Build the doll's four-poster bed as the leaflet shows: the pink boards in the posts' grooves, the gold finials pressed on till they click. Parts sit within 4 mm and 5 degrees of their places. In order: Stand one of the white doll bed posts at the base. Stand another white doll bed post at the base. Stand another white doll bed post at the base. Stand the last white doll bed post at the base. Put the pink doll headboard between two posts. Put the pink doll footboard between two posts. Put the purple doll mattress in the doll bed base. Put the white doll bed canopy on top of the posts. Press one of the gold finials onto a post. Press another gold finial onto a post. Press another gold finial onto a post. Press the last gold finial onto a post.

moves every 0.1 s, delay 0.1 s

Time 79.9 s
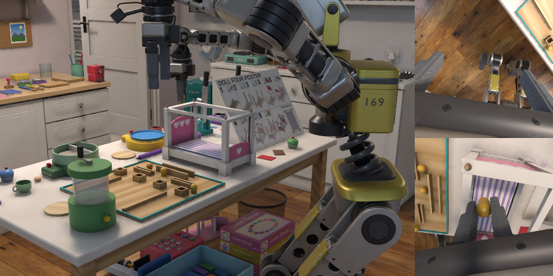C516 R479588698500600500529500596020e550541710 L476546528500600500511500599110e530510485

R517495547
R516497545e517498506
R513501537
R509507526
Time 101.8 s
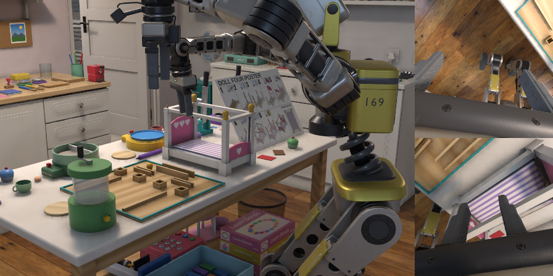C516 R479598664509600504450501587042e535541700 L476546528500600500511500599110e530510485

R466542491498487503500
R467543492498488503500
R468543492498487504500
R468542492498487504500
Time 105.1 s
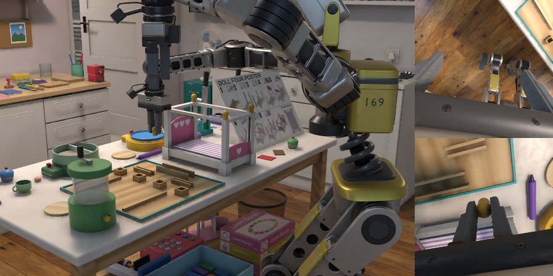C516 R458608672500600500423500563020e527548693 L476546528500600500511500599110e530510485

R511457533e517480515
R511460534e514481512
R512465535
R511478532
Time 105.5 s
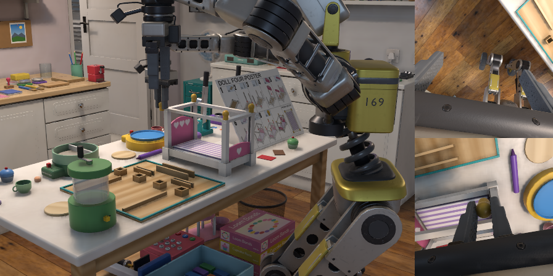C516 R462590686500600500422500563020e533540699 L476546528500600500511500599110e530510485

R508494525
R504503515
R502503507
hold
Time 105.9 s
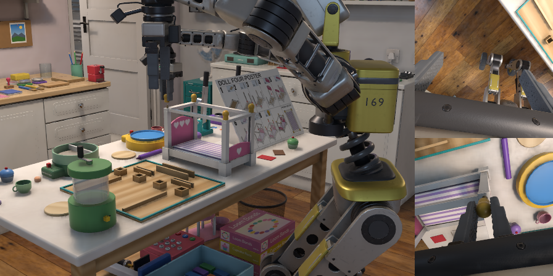C516 R465589694500600500423500563020e536540701 L476546528500600500511500599110e530510485

hold
hold
R500504500
R500507500
R500509501
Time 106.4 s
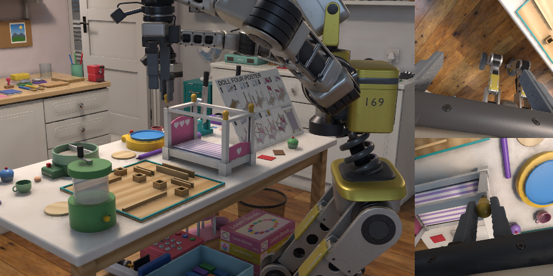C516 R465591694500600500423500563020e536541701 L476546528500600500511500599110e530510485

R500509500
R500510500
R500509500
R500508500
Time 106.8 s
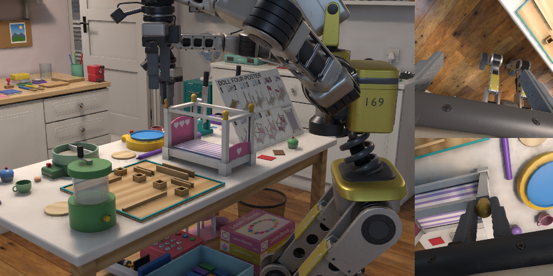C516 R465594694500600500423500563020e536542702 L476546528500600500511500599110e530510485

R500508500
R500508501
hold
R500505501
R500502501
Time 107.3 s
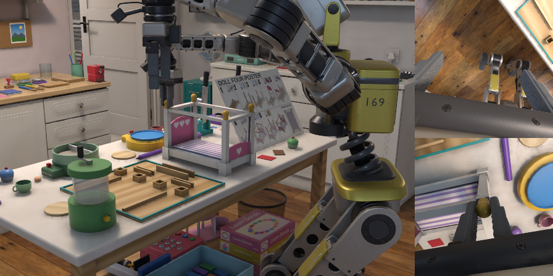C516 R465594694500600500423500563020e536542701 L476546528500600500511500599110e530510485

hold
R500502500
hold
hold
R500502500501500499522
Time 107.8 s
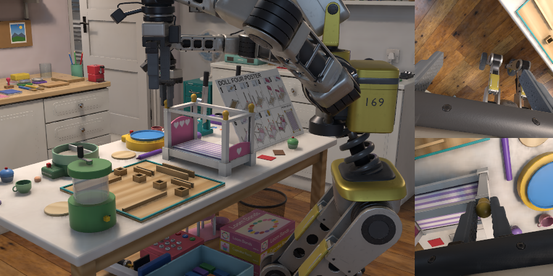C516 R465594694500600500423500563020e536542701 L476546528500600500511500599110e530510485

hold
R500501500500500500500
hold
R500492500
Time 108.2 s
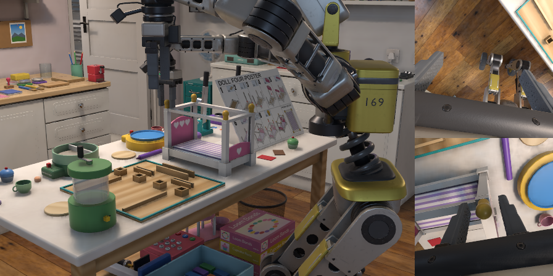C516 R465595694501600501423500563042e536543701 L476546528500600500511500599110e530510485

R500480499
R505471494
R512470486
R520476476
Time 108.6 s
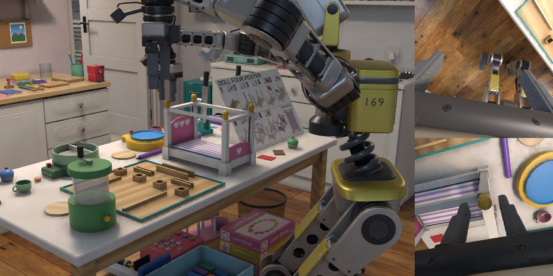C516 R466586692500600501423500563042e538539702 L476546528500600500511500599110e530510485

R528486467
R533493462
R535495460e514495508
R534495459
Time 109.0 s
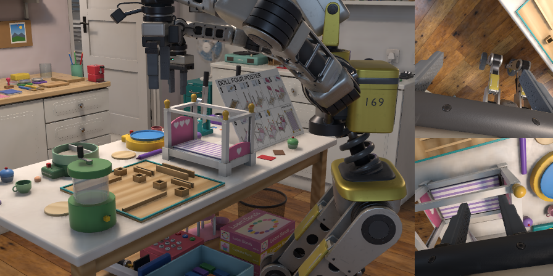C516 R479580678500600501423499563042e544537706 L476546528500600500511500599110e530510485

R534495459
R535495459
R535495459
R535495459
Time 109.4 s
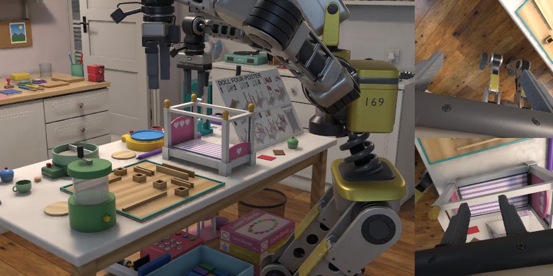C516 R495578658500600501423499563042e547535707 L476546528500600500511500599110e530510485

R534495459
R534495459e492488492
R534495458e489485489
R533495459
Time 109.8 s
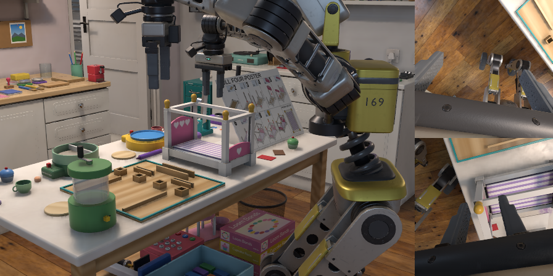C516 R508576643500600501423499563042e543530704 L476546528500600500511500599110e530510485

R532495461
R527496467
R520497476
R512499485
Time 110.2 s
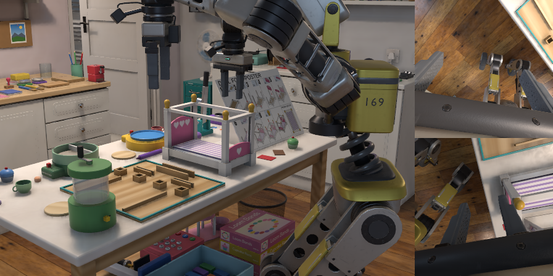C516 R521574628500600501423499563042e537525697 L476546528500600500511500599110e530510485

hold
hold
R500500500
hold
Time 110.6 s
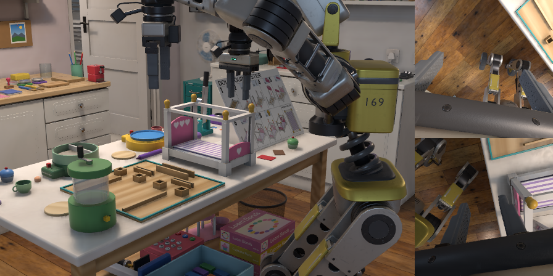C516 R523574626500600501423500563042e536524696 L476546528500600500511500599110e530510485

hold
hold
hold
hold
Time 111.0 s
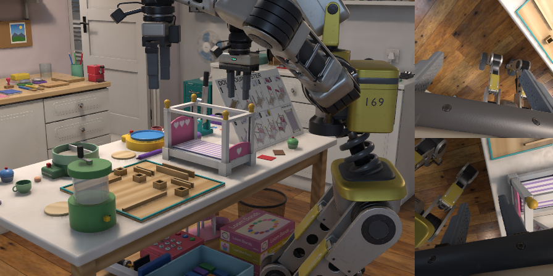C516 R523574626501600501423500563042e536524696 L476546528500600500511500599110e530510485

hold
hold
hold
hold
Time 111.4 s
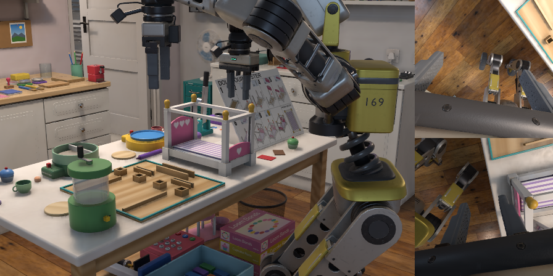C516 R523574626501600501423500563042e536524696 L476546528500600500511500599110e530510485

done
